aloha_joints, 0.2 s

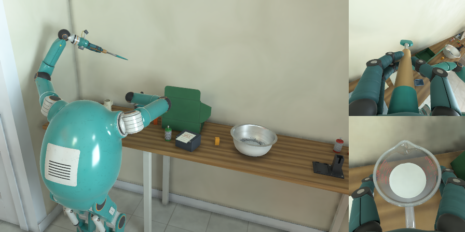R joints 100 35 -80 86 -144 76 0, 680 -38 73, 76 -9 -64, -12 -99 0, 126, tips 0 -72 146, 12 71 147, -12 71 147. L joints 97 72 -12 93 -84 84 -70, 547 215 503, 65 -61 -46, -59 -78 21, 11, tips 0 14 145, 12 -14 146, -12 -13 146. Torso joints 433. Base. Camera -1167 -846 1027, 85 27 -45, 32 -95 3
[1.697, 1.263, -0.211, 1.628, -1.473, 1.472, -1.216, 0.09, 0.000, 0.014, 0.145, 0.012, -0.014, 0.146, -0.012, -0.013, 0.146, 1.748, 0.618, -1.392, 1.507, -2.522, 1.334, -0.003, 1.00, 0.000, -0.072, 0.146, 0.012, 0.071, 0.147, -0.012, 0.071, 0.147, 0.433, 0.000, 0.000, 0.000]

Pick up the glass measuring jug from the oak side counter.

[1.695, 1.264, -0.210, 1.628, -1.473, 1.471, -1.216, 0.00, 0.000, -0.017, 0.126, 0.012, 0.015, 0.130, -0.012, 0.010, 0.135, 1.748, 0.619, -1.392, 1.507, -2.522, 1.334, -0.003, 0.92, 0.000, -0.067, 0.145, 0.012, 0.066, 0.147, -0.012, 0.065, 0.147, 0.433, 0.000, 0.000, 0.000]
